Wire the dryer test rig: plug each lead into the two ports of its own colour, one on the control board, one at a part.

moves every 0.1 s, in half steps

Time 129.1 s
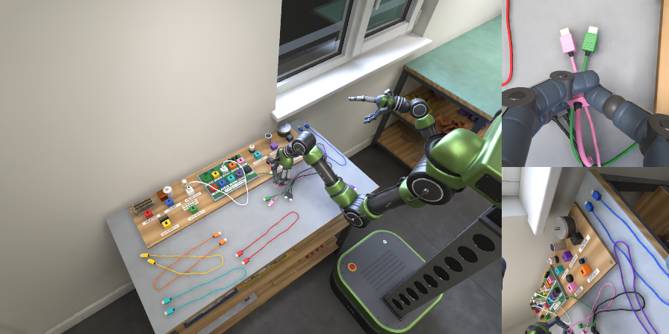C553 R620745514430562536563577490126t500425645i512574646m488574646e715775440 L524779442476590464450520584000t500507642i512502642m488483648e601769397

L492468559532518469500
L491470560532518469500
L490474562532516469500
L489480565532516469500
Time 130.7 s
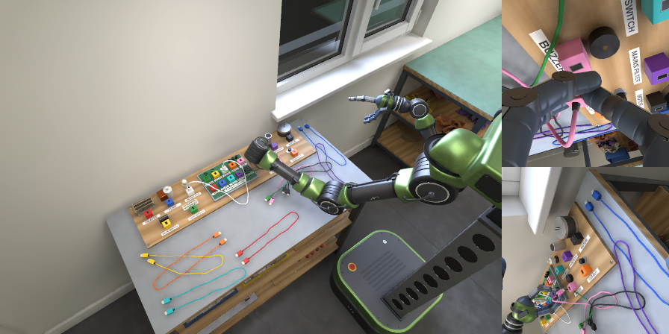C553 R620745514430562536563577490126t500425645i512574646m488574646e715775440 L518780475537589526484479596000t500506642i512503642m488482648e574754403

hold
hold
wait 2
L504498500
hold
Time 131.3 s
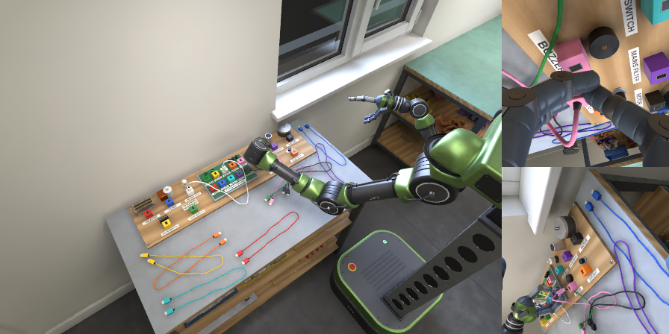C553 R620745514430562536563577490126t500425645i512574646m488574646e715775440 L518780475537589526483479596000t500507642i512502642m488483648e574754403

hold
hold
L504500503493504499500
L506502504487508500500
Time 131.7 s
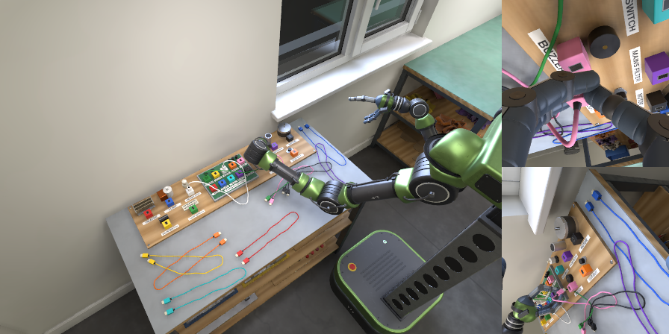C553 R620745514430562536563577490126t500425645i512574646m488574646e715775440 L518781475538589524484481597000t500507642i512502642m488483648e574754403

L508504507482510500500
L508506507479510499500
L506506508479510499500
L508506507478510500500
